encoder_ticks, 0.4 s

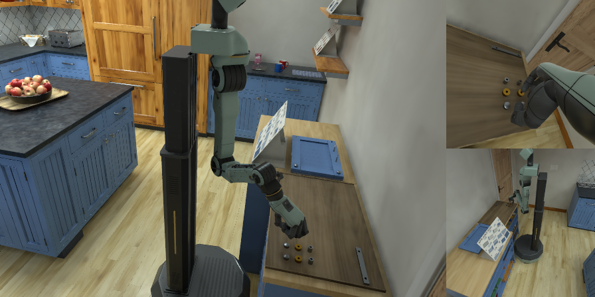R joints 56 -6 127 16 -87 -16, 373 -300 88, 4 6 -100, 82 -57 0, 17, tips 22 31 129, 23 81 131, 8 53 89, -13 49 80. Torso joints 728. Base. Camera 179 -1194 912, -8 87 -48, 99 12 6
2689,1983,3487,2227,1061,1865,17,22,31,129,23,81,131,8,53,89,-13,49,80,728,0,0,2048

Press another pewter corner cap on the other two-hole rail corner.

2678,1949,3415,2224,1165,1846,17,22,31,129,23,81,131,8,53,89,-13,49,80,728,0,0,2048
